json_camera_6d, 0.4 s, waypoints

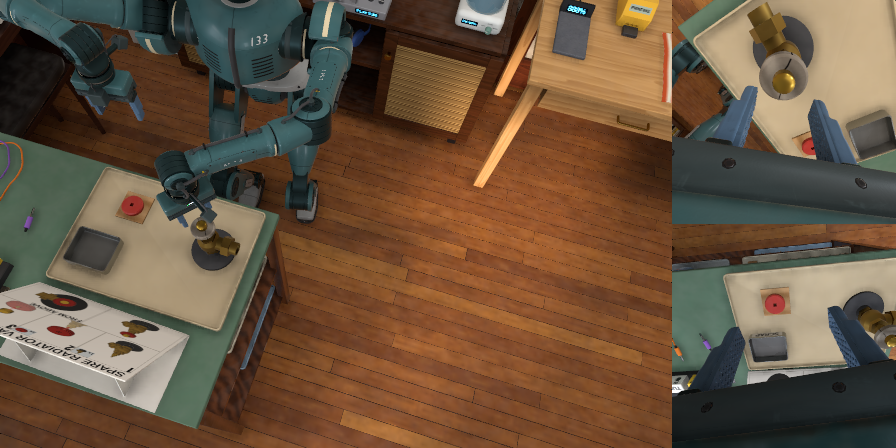R -481 -252 1169, -3 40 92, 99 16 -3, 80. L -320 -19 1201, -4 40 91, -85 46 -24, 50. Base. Camera 2121, 3 -40 -91
{"right": {"position": [-0.481, -0.252, 1.169], "rotation": [0.160, -0.903, 0.400, 0.987, 0.159, -0.034], "gripper": 0.080}, "left": {"position": [-0.320, -0.019, 1.201], "rotation": [0.520, 0.789, -0.327, -0.853, 0.463, -0.241], "gripper": 0.050}, "base": [0.000, 0.000, 0.000]}

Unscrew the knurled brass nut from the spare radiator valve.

{"right": {"position": [-0.481, -0.252, 1.169], "rotation": [0.160, -0.903, 0.400, 0.987, 0.159, -0.034], "gripper": 0.080}, "left": {"position": [-0.320, -0.015, 1.209], "rotation": [0.518, 0.790, -0.328, -0.854, 0.461, -0.241], "gripper": 0.050}, "base": [0.000, 0.000, 0.000]}
